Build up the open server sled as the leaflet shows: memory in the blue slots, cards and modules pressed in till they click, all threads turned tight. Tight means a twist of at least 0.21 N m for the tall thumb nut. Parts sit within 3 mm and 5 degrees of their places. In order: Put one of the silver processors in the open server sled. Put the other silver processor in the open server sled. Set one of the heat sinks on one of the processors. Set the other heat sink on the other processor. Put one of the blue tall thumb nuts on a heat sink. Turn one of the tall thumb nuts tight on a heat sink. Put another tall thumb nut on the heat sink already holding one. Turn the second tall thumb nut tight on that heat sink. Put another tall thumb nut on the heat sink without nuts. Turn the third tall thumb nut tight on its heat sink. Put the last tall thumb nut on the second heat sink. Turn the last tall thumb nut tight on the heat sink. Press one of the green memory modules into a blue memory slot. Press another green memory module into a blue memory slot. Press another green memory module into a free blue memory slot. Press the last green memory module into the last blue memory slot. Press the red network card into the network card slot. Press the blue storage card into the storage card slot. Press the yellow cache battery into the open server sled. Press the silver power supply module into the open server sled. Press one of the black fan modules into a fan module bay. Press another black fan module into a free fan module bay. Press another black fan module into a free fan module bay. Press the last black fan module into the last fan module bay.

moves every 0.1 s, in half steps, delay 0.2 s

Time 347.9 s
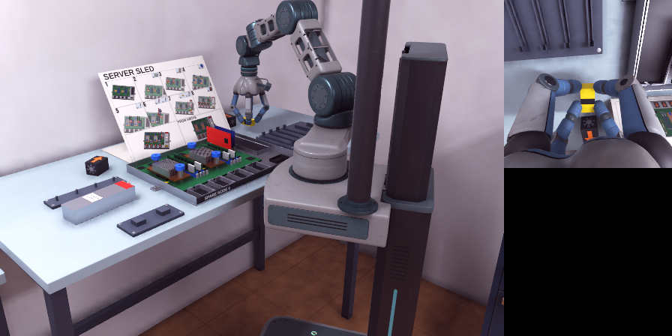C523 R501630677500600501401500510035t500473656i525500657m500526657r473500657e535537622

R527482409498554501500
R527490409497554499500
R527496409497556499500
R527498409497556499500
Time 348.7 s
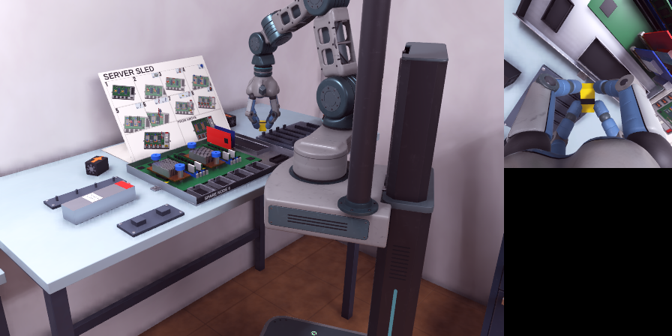C523 R512624640500600501436499577035t500473656i525500657m500526657r473500657e551521595

R529510410497556499500
R527514412498554501500
R526524417498550501500
R522532429497544499500
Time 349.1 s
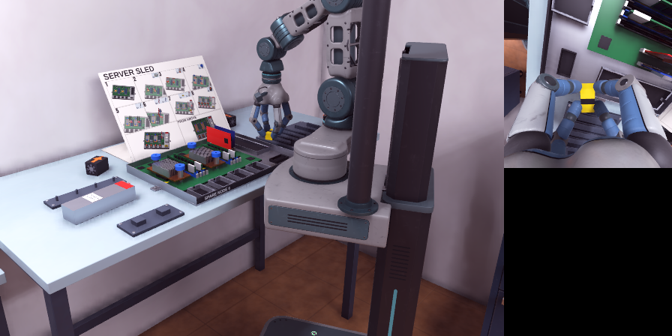C523 R518625622500600501471499596035t500473656i525500657m500526657r473500657e561518583

R515538454497530499500
R506538477500518500500
R503526491e486504505
Re494504499
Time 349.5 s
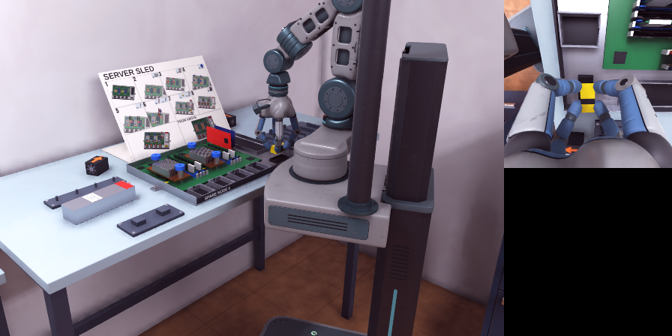C523 R521632609500600500498500600035t500473656i525500657m500526657r473500657e566518579

hold
hold
hold
Rm499482491
R499502498497500499500m499482491
